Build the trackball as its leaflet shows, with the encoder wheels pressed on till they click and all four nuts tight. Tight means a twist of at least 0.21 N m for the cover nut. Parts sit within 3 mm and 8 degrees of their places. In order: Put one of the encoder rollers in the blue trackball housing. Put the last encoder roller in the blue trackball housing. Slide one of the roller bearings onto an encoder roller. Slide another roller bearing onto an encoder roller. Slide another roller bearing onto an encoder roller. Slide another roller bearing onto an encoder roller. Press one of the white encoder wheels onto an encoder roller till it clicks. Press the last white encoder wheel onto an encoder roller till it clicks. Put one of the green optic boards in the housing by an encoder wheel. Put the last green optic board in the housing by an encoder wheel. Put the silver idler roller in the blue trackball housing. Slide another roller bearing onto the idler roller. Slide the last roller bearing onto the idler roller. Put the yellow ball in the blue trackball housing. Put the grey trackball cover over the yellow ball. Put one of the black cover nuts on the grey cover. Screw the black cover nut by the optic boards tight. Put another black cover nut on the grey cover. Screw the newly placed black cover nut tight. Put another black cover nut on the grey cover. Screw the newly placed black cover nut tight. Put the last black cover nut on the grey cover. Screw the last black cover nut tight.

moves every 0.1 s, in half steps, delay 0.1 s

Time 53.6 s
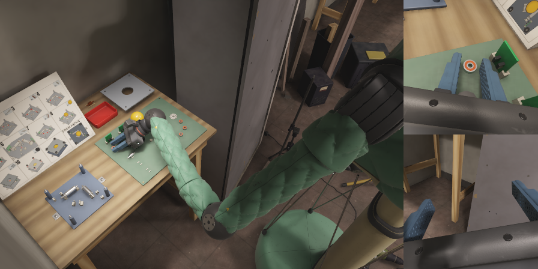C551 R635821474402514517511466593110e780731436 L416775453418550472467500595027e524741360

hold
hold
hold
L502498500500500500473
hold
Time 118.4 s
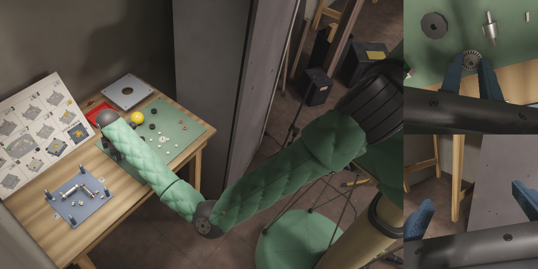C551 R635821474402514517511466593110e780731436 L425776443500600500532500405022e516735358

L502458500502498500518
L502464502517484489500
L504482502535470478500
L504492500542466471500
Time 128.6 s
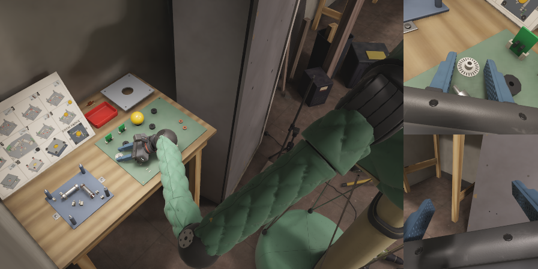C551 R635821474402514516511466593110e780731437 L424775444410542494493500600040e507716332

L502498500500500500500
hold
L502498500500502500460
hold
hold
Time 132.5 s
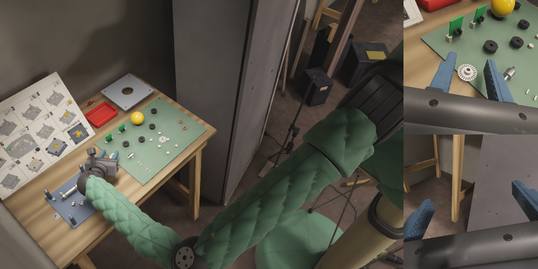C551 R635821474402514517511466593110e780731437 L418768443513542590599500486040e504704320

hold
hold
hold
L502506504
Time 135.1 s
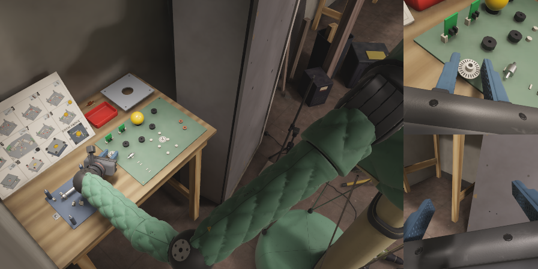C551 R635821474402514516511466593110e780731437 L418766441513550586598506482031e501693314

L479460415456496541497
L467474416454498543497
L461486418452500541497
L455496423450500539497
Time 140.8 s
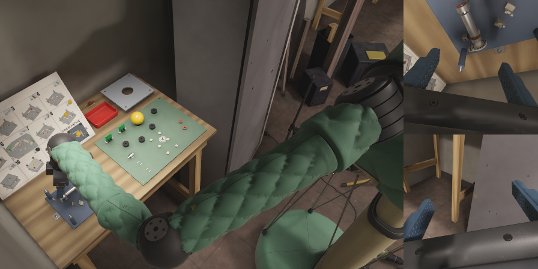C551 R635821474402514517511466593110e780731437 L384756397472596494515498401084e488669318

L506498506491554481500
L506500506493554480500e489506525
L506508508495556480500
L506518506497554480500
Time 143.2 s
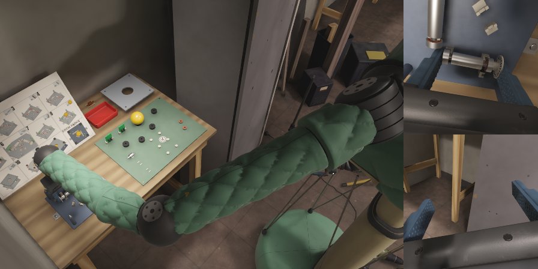C551 R635821474402514517511466593110e780731437 L386773400500600500434500425074e485680332

L502496500500500500460
L502496500500500502460
L502496498500500502460
hold
hold
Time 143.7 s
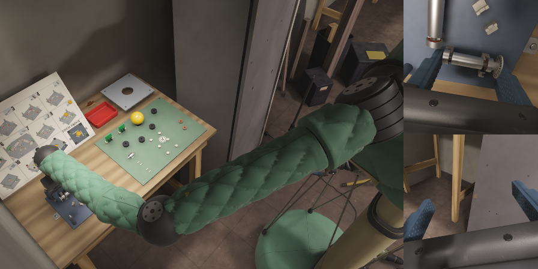C551 R635821474402514517511466593110e780731436 L385773400500600500434500425074e485680332

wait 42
L504496500
L506496502
L506496504e496498508
L506496504
hold
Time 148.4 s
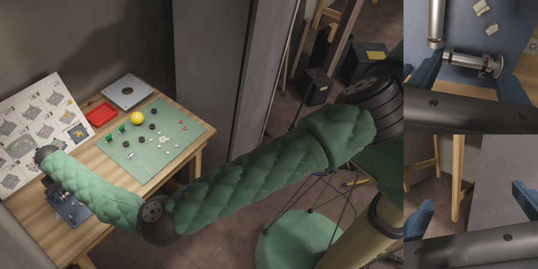C551 R635821474402514516511466593110e780731437 L386773400499600500434500425074e485679332

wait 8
L504496502
L502496500
L502496498500500500510
hold
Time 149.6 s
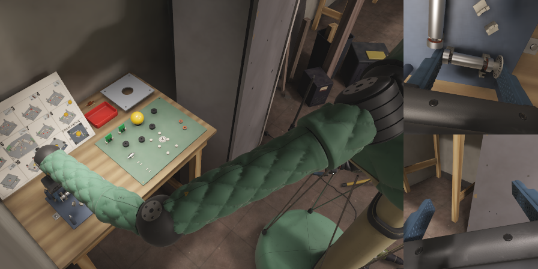C551 R635821474402514517511466593110e780731437 L386773400500600500434500425074e485679332

hold
hold
L502490500
L502470500
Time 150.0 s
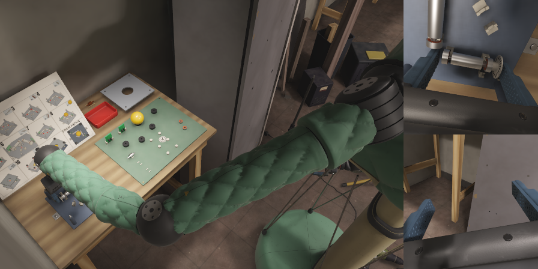C551 R635821474402514517511466593110e780731437 L386773400500600500434500425084e485679332

L504448500
L504432500
L508432506502498498500
L540456530509480487500
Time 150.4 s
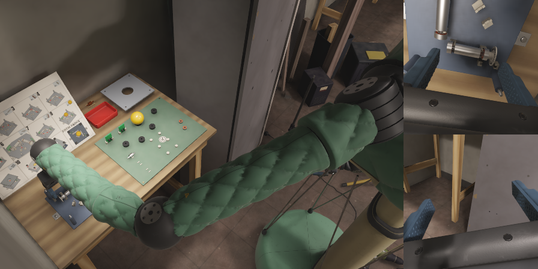C551 R635821474402514517511466593110e780731437 L386761400500600500435500424084e485674328

L574488558519462477460
L593506573520452471460e508514494
L595506576520450469460
L593504577520452467465
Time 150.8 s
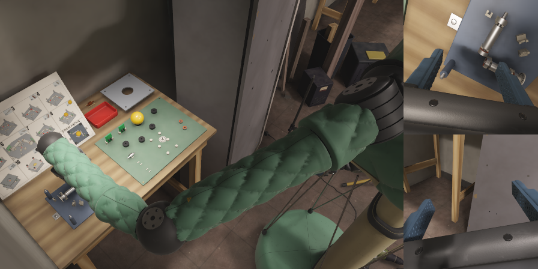C551 R635821474402514517511466593110e780731437 L403761414516597516464521409054e486675325

L595504574518452465500
L595504574516452461500
L595504574514454459500
L593504575511456457500e510528503
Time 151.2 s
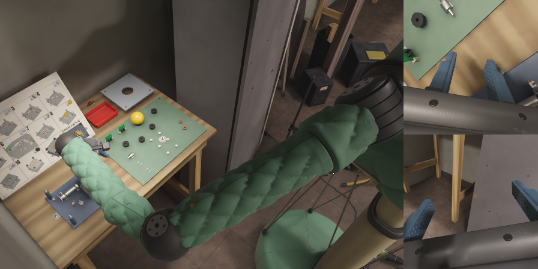C551 R635821474402514517511466593110e780731437 L422762430533588535504536407040e489680323

L593504575509458455500e508526506
L593502575507460453500e511534509
L593502573505462452500e515540509
L595500574505464448500e515544513
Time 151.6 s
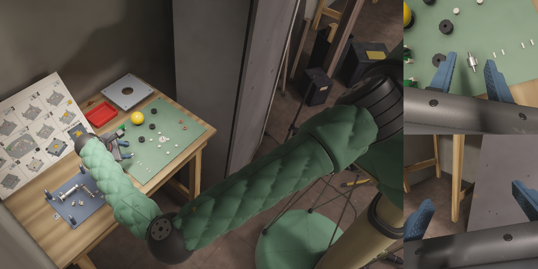C551 R635821474402514517511466593110e780731437 L439763444545574549539533414040e491684324

L590500571503468448500e515544515
L593500573501470446500
L584502567501472450500
L569520554501478458500
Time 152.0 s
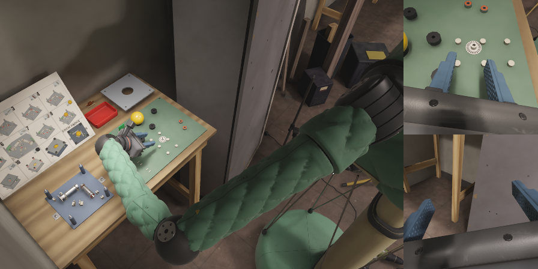C551 R635821474402514517511466593110e780731437 L460764461558551564570510429040e495695327

L548532537500484470500
L525522521501492484500
L508506506
L504498500
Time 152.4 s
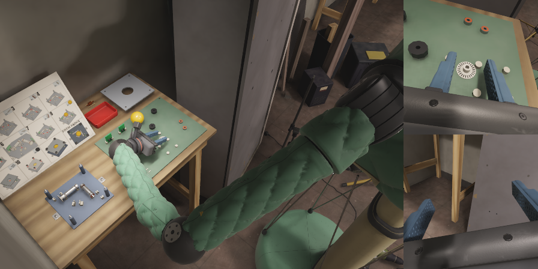C551 R635821474402514517511466593110e780731437 L466769466560542568575500434040e498702329

hold
hold
hold
L504506504
L506514508
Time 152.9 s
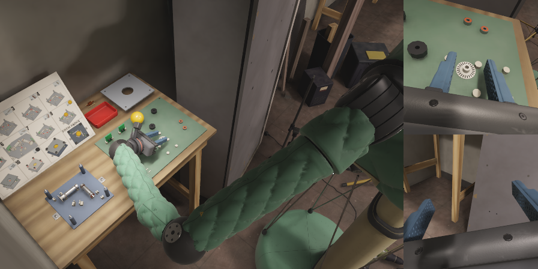C551 R635821474402514517511466593110e780731436 L467769466560542568575500434040e498702329

L509518510
L506516508
L506510506
L504504502
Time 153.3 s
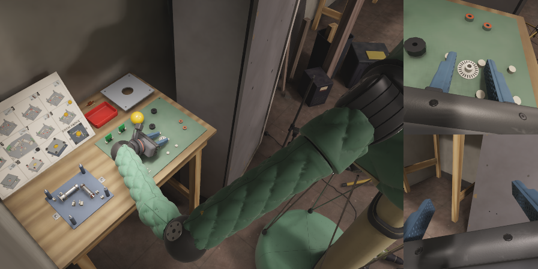C551 R635821474402514517511466593110e780731436 L468774468560542568575500434040e499705332

L504502502
hold
L502498500
hold
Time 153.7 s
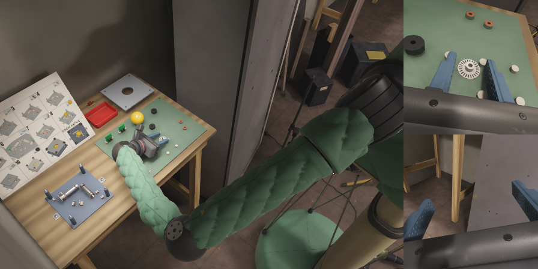C551 R635821474402514517511466593110e780731436 L468775468560542568575500434040e499706332

hold
L502496500500500500488
hold
hold
hold
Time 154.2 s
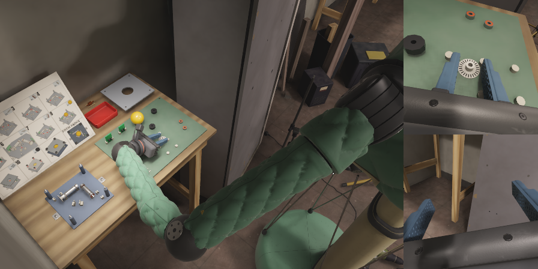C551 R635821474402514517511466593110e780731436 L468775468560542568575500434031e499706332

hold
L504498500500500502497
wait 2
L502476500
L498454496498500500500e487474489
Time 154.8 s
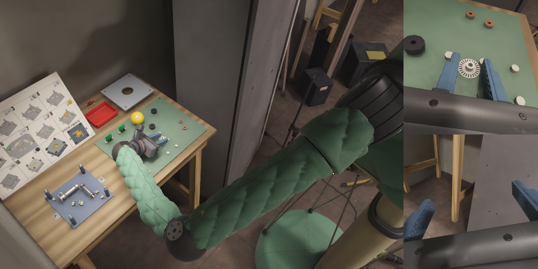C551 R635821474402514517511466593110e780731436 L468775468560542568575501434031e499705332

L478444471492498496500e481456477
L456446442484496493500
L441456423479494491500
L437466416477494491500
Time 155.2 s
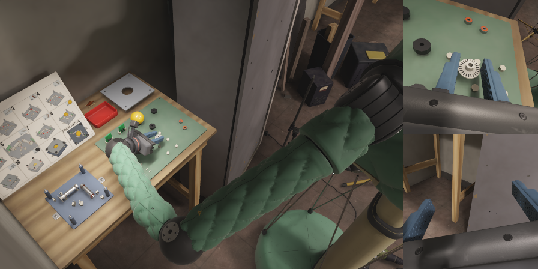C551 R635821474402514516511466593110e780731436 L461764460559546566577493436031e495694325

L433472412477494489500
L433470416477496489500
L431470414477496491500
L435470416477494491500e486458493
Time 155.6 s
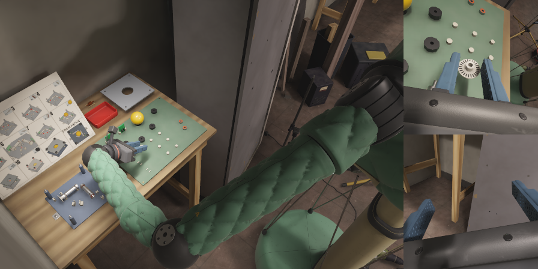C551 R635821474402514517511466593110e780731437 L446758441561552560578476442031e493685321

L435472416473492490500
L433472412469492490500
L435482412463490488500
L432486410455484489500
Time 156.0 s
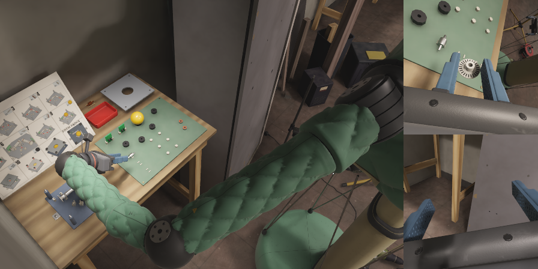C551 R635821474402514517511466593110e780731437 L431753423562559553578460453031e490677320

L437494416449480487500
L443498423443478487500
L456500437441476489500
L465500450442472493500
